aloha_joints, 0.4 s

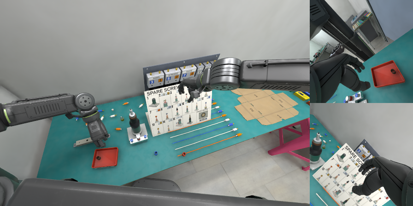R joints 114 49 -115 128 66 -52 59, 462 -100 331, 0 0 -100, 86 50 0, 40, tips 12 13 105, 20 66 105, 5 65 105, -8 34 56, -18 33 50. L joints 75 71 -102 116 110 -80 -112, 303 271 170, 0 0 -100, 86 50 0, 35, tips 12 -15 105, 20 -63 106, 5 -63 106, -8 -34 55, -18 -34 49. Torso joints 788. Base. Head 4 52. Camera 128 6 701, 61 5 -79, 8 -100 0
[1.310, 1.241, -1.778, 2.024, 1.920, -1.392, -1.946, 0.43, 0.012, -0.015, 0.105, 0.020, -0.063, 0.106, 0.005, -0.063, 0.106, -0.008, -0.034, 0.055, -0.018, -0.034, 0.049, 1.987, 0.858, -2.001, 2.230, 1.160, -0.908, 1.028, 0.50, 0.012, 0.013, 0.105, 0.020, 0.066, 0.105, 0.005, 0.065, 0.105, -0.008, 0.034, 0.056, -0.018, 0.033, 0.050, 0.788, 0.000, 0.000, 0.000, 0.076, 0.908]

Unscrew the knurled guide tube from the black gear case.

[1.689, 1.018, -1.957, 1.942, 2.193, -1.323, -1.730, 0.43, 0.013, -0.015, 0.105, 0.020, -0.063, 0.106, 0.005, -0.063, 0.106, -0.008, -0.034, 0.055, -0.018, -0.033, 0.050, 1.990, 0.858, -2.005, 2.232, 1.158, -0.905, 1.030, 0.49, 0.012, 0.013, 0.105, 0.020, 0.066, 0.105, 0.005, 0.066, 0.105, -0.008, 0.034, 0.055, -0.018, 0.033, 0.050, 0.788, 0.000, 0.000, 0.000, 0.077, 0.907]
